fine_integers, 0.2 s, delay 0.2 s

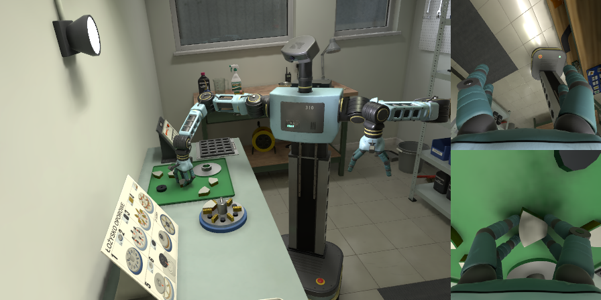R 338 -535 22, -3 -9 -100, -32 -94 9, 35, tips 18 -15 131, 19 36 132, -19 35 132, -19 -15 130. L 331 300 208, 0 0 -100, 0 -100 0, 112, tips 19 66 131, 19 -66 131, -19 -66 131, -19 66 131. Base. Camera 1500 288 783, -82 -41 -40, -41 91 -8
33754,-53484,2229,30115,-4996,-209,3518,1810,-1526,13101,1857,3612,13185,-1857,3498,13214,-1857,-1538,13017,33058,29992,20771,-31403,7,34,11170,1856,6609,13105,1857,-6608,13104,-1857,-6608,13104,-1857,6611,13103,0,0,0

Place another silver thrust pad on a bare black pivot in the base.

33771,-53544,4877,30134,-5002,-203,2022,1770,-461,12681,1857,2335,13032,-1857,2255,13043,-1857,-362,12549,33052,29937,20787,-31415,6,39,11170,1856,6610,13104,1857,-6608,13104,-1857,-6608,13104,-1857,6614,13101,5,0,-1
